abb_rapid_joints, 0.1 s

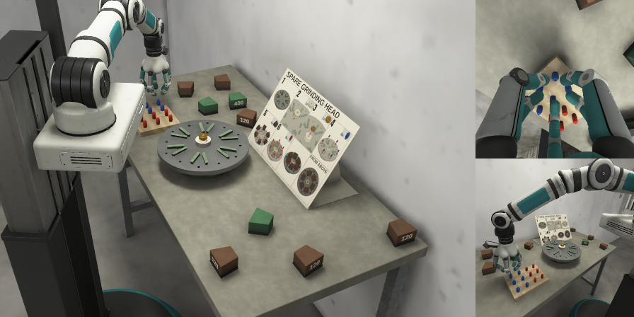R joints -87 76 47 0 56 155, 92 716 91, 0 0 -100, 38 -93 0, 38, tips 0 -27 146, 25 -8 146, 16 22 146, -16 22 146, -26 -8 147. Torso joints 822. Base. Camera 475 -1098 1082, -3 81 -58, 100 5 2
MoveAbsJ [-87.4,76.5,46.7,0.0,56.4,155.2], vmax, fine, tool0;
g_MoveTo 38.1;
Set_thumb [0.0,-26.7,146.5];
Set_index [25.2,-7.9,146.1];
Set_middle [15.7,22.1,146.3];
Set_ring [-16.1,22.2,146.2];
Set_little [-25.6,-8.4,146.7];
Set_torso [822.0];
Set_base [0.0,0.0,0.0];

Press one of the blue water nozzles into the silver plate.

MoveAbsJ [-87.4,78.4,45.3,-0.1,55.9,155.2], vmax, fine, tool0;
g_MoveTo 35.1;
Set_thumb [0.0,-23.7,146.5];
Set_index [23.2,-7.4,146.1];
Set_middle [14.7,19.6,146.3];
Set_ring [-14.6,20.2,146.2];
Set_little [-22.1,-6.9,146.7];
Set_base [0.0,-0.1,0.0];
